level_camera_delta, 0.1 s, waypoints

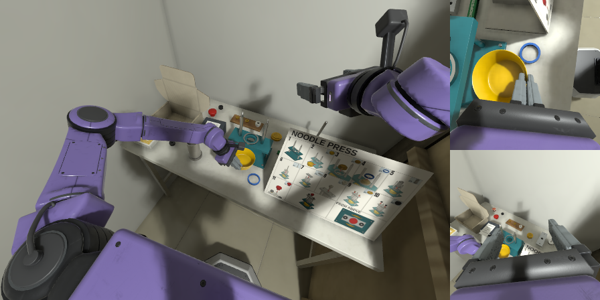R 226 207 354, -2 43 90, 97 -22 13, 94. L 57 626 400, 52 85 -8, -44 19 -88, 5. Base. Camera 694, 0 79 62, 100 0 0

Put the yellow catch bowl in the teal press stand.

R500500500 L520510545499499499495
